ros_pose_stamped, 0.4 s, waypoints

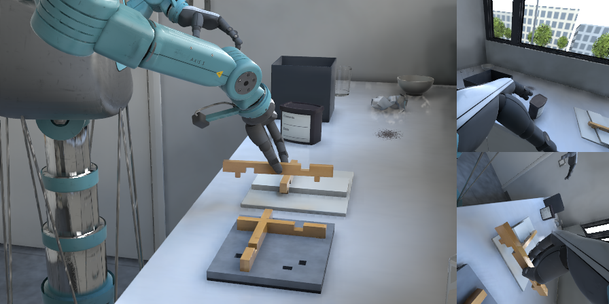R 419 -304 101, 39 -9 -92, 25 97 1, 11, tips 15 33 125, 22 59 126, 4 60 125. L 354 236 243, 23 -74 -63, -96 -29 -1, 96, tips 15 12 123, 21 -106 124, 4 -106 125. Base. Camera 221 -1400 472, 9 95 -30, 100 -10 0
right_pose: {position: {x: 0.4188, y: -0.3044, z: 0.1009}, orientation: {x: 0.123, y: 0.971, z: -0.020, w: 0.202}}
right_gripper: {position: 0.0111}
right_thumb: {thumb_x: 0.0149, thumb_y: 0.0332, thumb_z: 0.1246}
right_index: {index_x: 0.0216, index_y: 0.0587, index_z: 0.1258}
right_middle: {middle_x: 0.0043, middle_y: 0.0600, middle_z: 0.1254}
left_pose: {position: {x: 0.3544, y: 0.2357, z: 0.2431}, orientation: {x: 0.724, y: -0.540, z: 0.348, w: 0.251}}
left_gripper: {position: 0.0960}
left_thumb: {thumb_x: 0.0152, thumb_y: 0.0119, thumb_z: 0.1231}
left_index: {index_x: 0.0212, index_y: -0.1056, index_z: 0.1243}
left_middle: {middle_x: 0.0041, middle_y: -0.1062, middle_z: 0.1253}
base: {forward: 0.0000, left: 0.0000, turn_left: 0.000}

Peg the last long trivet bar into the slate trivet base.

right_pose: {position: {x: 0.4194, y: -0.3528, z: 0.1014}, orientation: {x: 0.340, y: 0.918, z: -0.063, w: 0.196}}
right_gripper: {position: 0.0000}
right_thumb: {thumb_x: 0.0151, thumb_y: 0.0369, thumb_z: 0.1239}
right_index: {index_x: 0.0213, index_y: 0.0556, index_z: 0.1249}
right_middle: {middle_x: 0.0043, middle_y: 0.0589, middle_z: 0.1251}
base: {forward: -0.0002, left: -0.0002, turn_left: 0.000}
